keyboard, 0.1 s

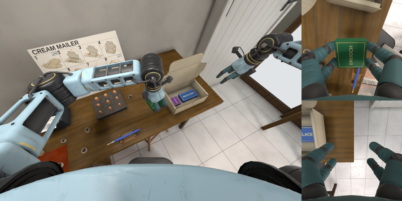R 405 441 424, -10 97 23, 91 0 42, 64, tips 19 -40 131, 19 40 131, -19 40 131, -19 -40 131. L 19 452 267, 7 100 5, 58 0 -82, 51, tips 19 32 131, 19 -35 131, -19 -35 131, -19 33 131. Base. Head 0 58. Camera 581, 0 85 53, 100 0 0

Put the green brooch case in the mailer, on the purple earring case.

L> d26 f2 w11 e2 x15
